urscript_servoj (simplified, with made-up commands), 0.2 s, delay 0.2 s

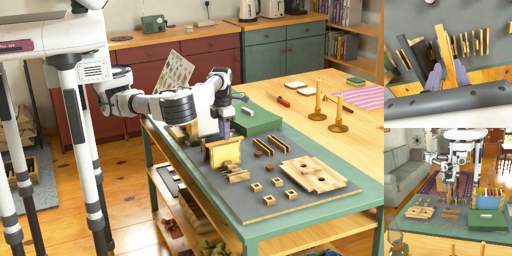R joints 68 99 -88 129 -82 86 53, 613 -17 143, 1 0 -100, 14 -99 0, 28. Torso joints 647. Base. Camera 236 -1453 807, 16 91 -39, 98 -21 -7
servoj([1.1839, 1.7254, -1.5299, 2.2523, -1.4312, 1.4973, 0.9301])
rq_move(191)
set_torso([0.647])
set_base([0.000, 0.000, 0.0000])

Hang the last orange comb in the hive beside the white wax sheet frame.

servoj([1.1793, 1.7016, -1.5855, 2.2602, -1.4863, 1.4682, 0.9393])
set_base([0.000, 0.000, 0.0001])
